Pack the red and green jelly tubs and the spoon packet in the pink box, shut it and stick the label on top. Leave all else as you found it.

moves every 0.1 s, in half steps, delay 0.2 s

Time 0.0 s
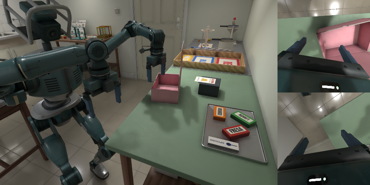C529 R468588376501600500567499574110e398545351 L522597459499600500566500575110e491541527

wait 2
R501500504504500499500
R502502512510502497500
R503502521517504496500e493504493
R506500529523506493500e489504490
R507498535529508492500e488508486
R508494544538510491500e484512484
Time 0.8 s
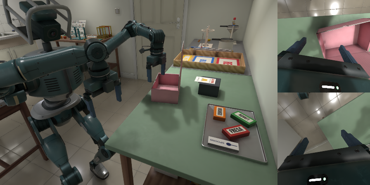C529 R469589379503599510569491572110e397546350 L522597459499600500566500575110e491541527

R509486550544514490500e482514481
R513474550550518489500e481516479
R515462553556520490500e477520477
R515450549562524491500e475520476
R518436541568530494500e469524473
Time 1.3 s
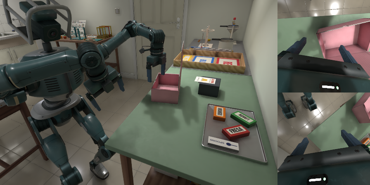C529 R472584392516587547575458552110e392550345 L522597459499600500566500575110e491541527

R522422529571534496500e466528473
R525410512575536499500e465526475
R527400492581540501500e459530474
R529396468584544506500e457528476
R529398439585546510500e455528477
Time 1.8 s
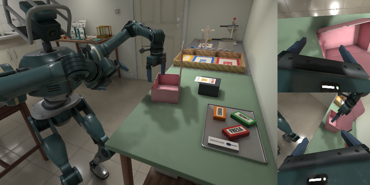C529 R477563400540540583579440491110e383556338 L522597459499600500566500575110e491541527

R529406413587548514500e453534477
R524422388592548519500e452536479
R519444365593548526500e450530483
R516466347595548530500e447526486
R506482333598548532500e449524489
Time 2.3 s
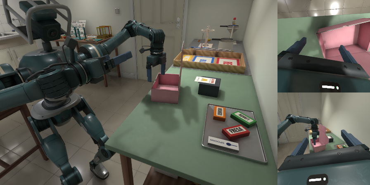C529 R484539377575482564564491423110e370564332 L522597459499600500566500575110e491541527

R494496327600548535500e447514492
R480500329598546532500e454506495
R464502341597544528500e456498498
R450504355596542522500e460492500
R438506370593540515500
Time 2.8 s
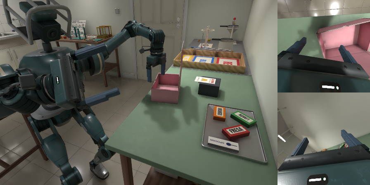C529 R483535332598478502518577439110e356567330 L522597459499600500566500575110e491541527

R431516389591538513500
R422528408591536511500
R417542428590534509500
R411554443590532509500
R411564461588530509500
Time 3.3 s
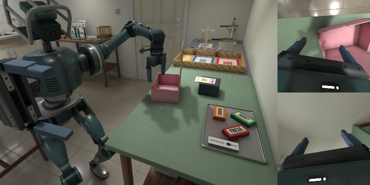C529 R464541301592511461497598521110e345566331 L522597459499600500566500575110e491541527

R410570477586528508500
R414570492580526507500
R419564504574524507500
R427556516566520507500
R435546519557518508500
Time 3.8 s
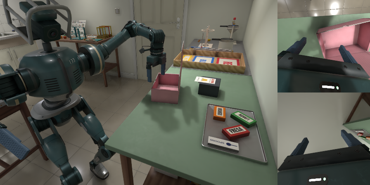C529 R440558293579550464507552585110e333568333 L522597459499600500566500575110e491541527

R443534520547514509500
R453526519539512508500
R463520517531508507500
R474514512521506505500
R485508508512504502500
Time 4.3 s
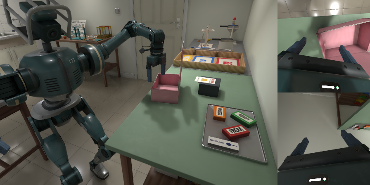C529 R424569299571568481519508598110e326570335 L522597459499600500566500575110e491541527

R493504505
hold
hold
hold
L498500500498502500500
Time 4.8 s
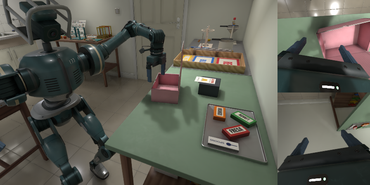C529 R421571300569570485521500598110e325570336 L522597459499600500566500575110e491541527

L496498497494504497500
L491494495489510494500e499522524
L485490490481516489500e499542538
L484484488474520484500e497558548
L482476485469522479500e493566551
L480468487465520477500e489576551
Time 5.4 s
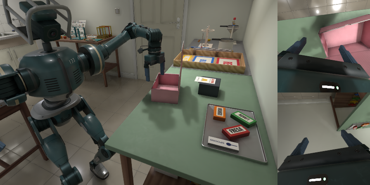C529 R421571300569570485521500598110e325570336 L519596457505599489573504568110e490550535

L479462489466518473500e488580545
L483460492468516471500e486578538
L485462494469512473500
L488470498475506478500
L494478501484504486500
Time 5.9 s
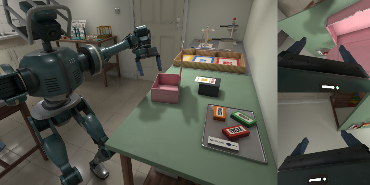C529 R421570300570570485521500598110e325570336 L514586454524587456585503552110e487570546

L496488499493502493500
hold
L500500500
hold
hold
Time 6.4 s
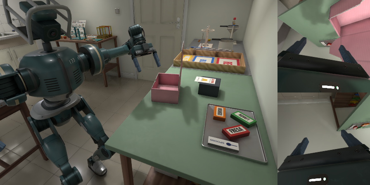C529 R421570300569570485521500598110e325570336 L513582454531579447587500550110e485576548

B500501502
B502502510
B505505522
B507508535
B509512546
B511514555
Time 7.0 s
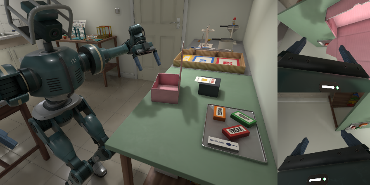C529 R433571303570570490514500599110e335570333 L515582462534579449583500556110e482576554

B513516563
B513517568
B514518573
B514518575
B514519575
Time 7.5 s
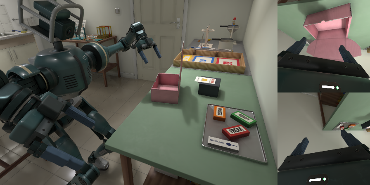C529 R481570323571570507490500599110e378570327 L521582497546579459567500574110e467576578

B514518572
B513517568
B512515562
B510513553
B509511543
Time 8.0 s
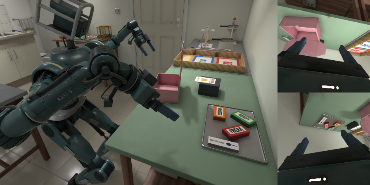C529 R525571357566570526464500593110e425570334 L518582536555579472545500589110e443576599

B507508533
B504505521
B502502509
B503501509
B509501522
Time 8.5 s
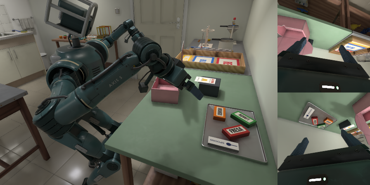C529 R540570374563570533454500589110e444570340 L513582551558579478535500594110e432576606

R502500502500500502500 B516502540
B521503554
B524505562
B525505565
B525505563
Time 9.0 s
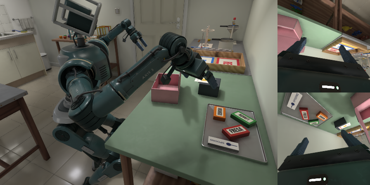C529 R563570397557571542440500580110e473570348 L508582567560579488519500598110e420576609

B522504556
B517503544
B510501528
B504500512
hold
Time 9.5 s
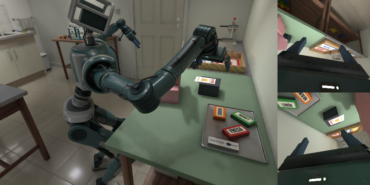C529 R585570429547571552426500567110e506570364 L499582586561579500501500600110e404576610

hold
hold
hold
R504512484497504504460
R509526467495510509460
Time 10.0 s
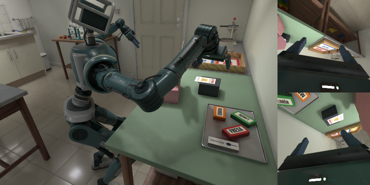C529 R585570429547571552426500567110e506570364 L499582586561579500500500600110e404576610

R513542449492516515460
R515554436489520519500
R518560428487522520500
R519560426487522522500
R519560426487522522500
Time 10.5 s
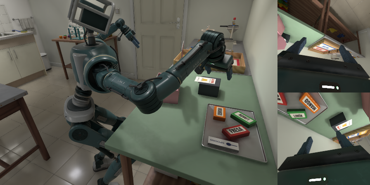C529 R589582415544581539437496578071e506571364 L499582586561579500500500600110e404576610

R517560426487522522500
R516560428485522522500
R516560428485522520500
R514562427487524520500
R514564433487524520500e520500517
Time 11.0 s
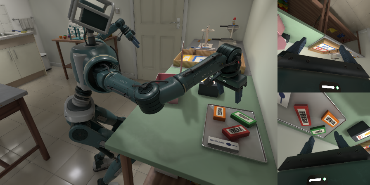C529 R594599394531593520456496590067e509573366 L499582586561579500500500600110e404576610

R512572445487522520500e521502519
R508574461487518518500
R501562478490514513500
R499542492495508507500
R498520498
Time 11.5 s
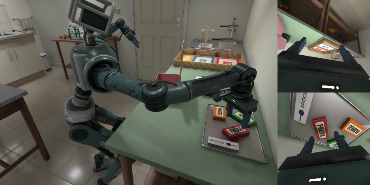C529 R596618382516599505474499597067e514575371 L499582586561579500500500600110e404576610

R500508502
hold
hold
hold
R508506499500502500495
R515516496
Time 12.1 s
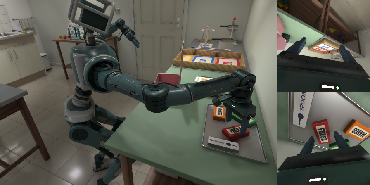C529 R596621381515599504475500597067e514575371 L499582586561579500500500600110e404576610

R512524498
R506526499
R504524501
R502522500
R500514500
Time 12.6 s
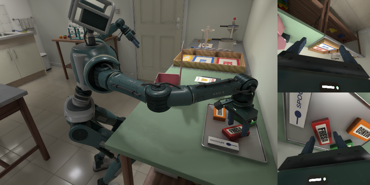C529 R599626381515599504476500597062e516577373 L499582586561579500500500600110e404576610

hold
hold
R500498500498502500497
R500500500498502500496
R500500500500500500500
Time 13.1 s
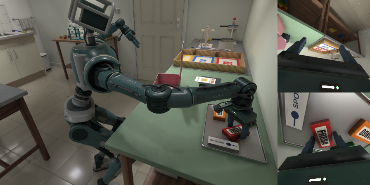C529 R599628381515599504476500597060e516578373 L499582586561579500500500600110e404576610

R500500500502500500497
hold
R500500500500500500497
hold
R500500500500500500497
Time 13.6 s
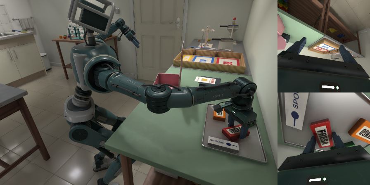C529 R599628381515599504477500597052e516578373 L499582586561579500500500600110e404576610

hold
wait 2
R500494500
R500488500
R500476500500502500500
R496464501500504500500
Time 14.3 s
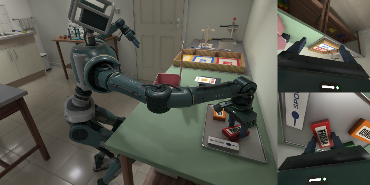C529 R599627381515599504477500597050e516577373 L499582586561579500500500600110e404576610

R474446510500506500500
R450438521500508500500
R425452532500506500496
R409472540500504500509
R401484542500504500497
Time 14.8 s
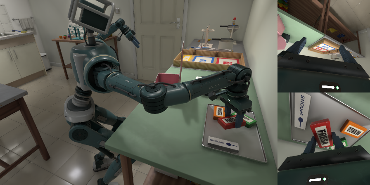C529 R589614385516599503482500598050e509575366 L499582586561579500500500600110e404576610

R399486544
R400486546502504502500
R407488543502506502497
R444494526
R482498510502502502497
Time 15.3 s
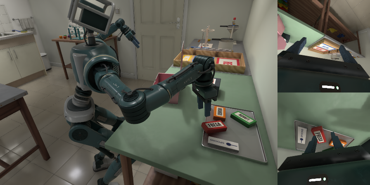C529 R562610397517599502486501599044e493575356 L499582586561579500500500600110e404576610

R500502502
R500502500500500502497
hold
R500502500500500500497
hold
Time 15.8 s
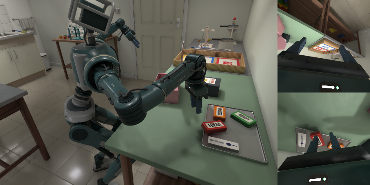C529 R560609398516599501487501599038e493575356 L499582586561579500500500600110e404576610

R500500500
R500500500500500500529
R513504494
R528508488500498500500
R548512479500496500500
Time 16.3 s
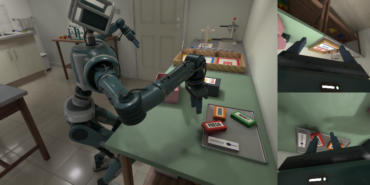C529 R561610398516599502487500599050e493575356 L499582586561579500500500600110e404576610

R567516469500494500500
R574524466500494500500
R569530468500494500500
R546532476
R520534491
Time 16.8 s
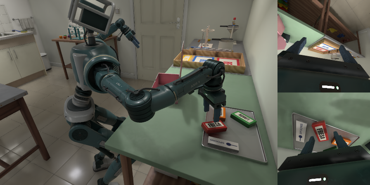C529 R578615390515599503482500598064e502576361 L499582586561579500500500600110e404576610

R504522499
R500508500
hold
hold
hold
R495510503500500500497
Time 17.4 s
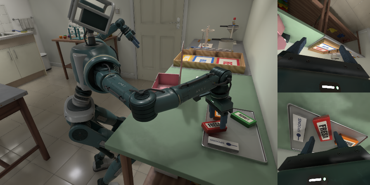C529 R580620389515599503482500598064e503577362 L499582586561579500500500600110e404576610

R493520505
R495526503
R498526500
R498524500
R500518500
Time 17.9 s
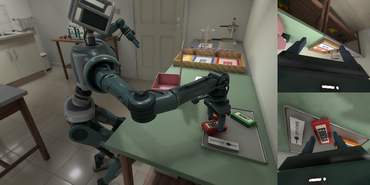C529 R579625389515599503482500598061e502578361 L499582586561579500500500600110e404576610

R500512500
hold
hold
hold
R500498500500500500497
R500498500500500500496
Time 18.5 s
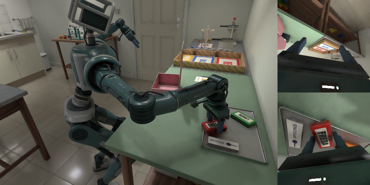C529 R579628389515599503482500598061e502578361 L499582586561579500500500600110e404576610

hold
R500500500500500500497
hold
R500500500500500500497
hold
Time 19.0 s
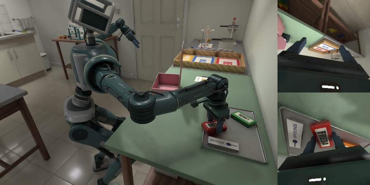C529 R579628389515599503482500598054e502578361 L499582586561579500500500600110e404576610

hold
R500500500500500500497
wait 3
R500482500500502500500
R498460502500504500500
R480440511500506500500
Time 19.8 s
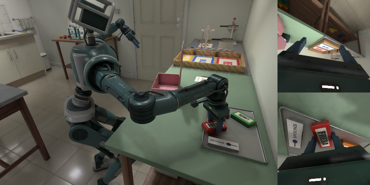C529 R579626389515599503483500598050e502578361 L499582586561579500500500600110e404576610

R459434520500508500500
R435452531
R419476543
R413486546500502500500
R408488547
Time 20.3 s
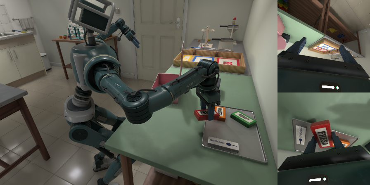C529 R566613396516599502487500599050e495576357 L499582586561579500500500600110e404576610

R411486554502502502500
R417486559502504502500
R422484566502506502500
R427482572502506502500
R436482578500508502500
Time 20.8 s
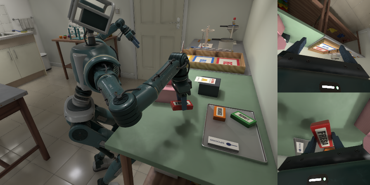C529 R543609411516599501491500600050e489575354 L499582586561579500500500600110e404576610

R444482583500510500500e556490530
R451480590500510500500e574480545
R460480593500512502500
R476480596500516502500
R492480598502520500500
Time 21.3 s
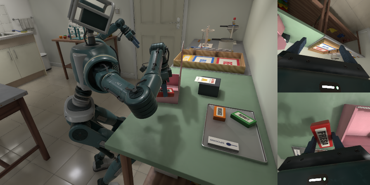C529 R528604434516599499500501600050e507571364 L499582586561579500500500600110e404576610

R514482597502524500500e579466596
R533488592500526500500e562460590
R545504583500524500500e549478582
R548520572502520500500e537496568
R539528550502512500500
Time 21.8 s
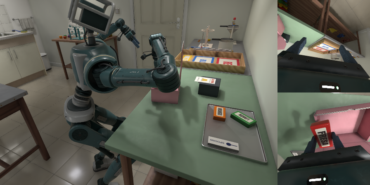C529 R533601460515599496522501598050e527564390 L499582586561579500500500600110e404576610

R525528526
R513518510
R506506503500500498500
hold
hold
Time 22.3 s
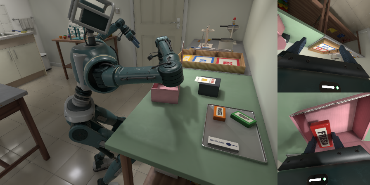C529 R539606467515599496527500596050e530565397 L499582586561579500500500600110e404576610

hold
R502522498
R504546499502502500500
R506566499
R504576499
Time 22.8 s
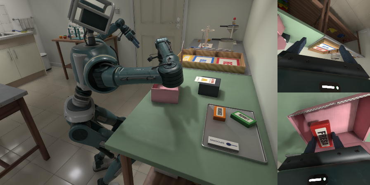C529 R539611467515599496528500596050e530568396 L499582586561579500500500600110e404576610

R502570498
R500554500
R500538500
R500524500
R500512500
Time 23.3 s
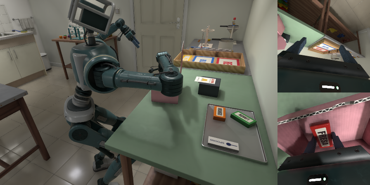C529 R540628467515599496528499596050e531576395 L499582586561579500500500600110e404576610

hold
hold
R500502500500500500510
hold
hold
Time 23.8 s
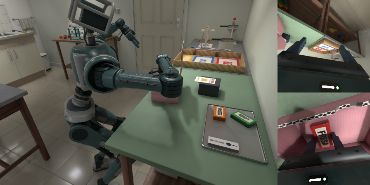C529 R540629467515599496528500596055e531576395 L499582586561579500500500600110e404576610

hold
R500494500
R500478500
R500456502e500474500
R500428500e499460504
R498406498e498456502
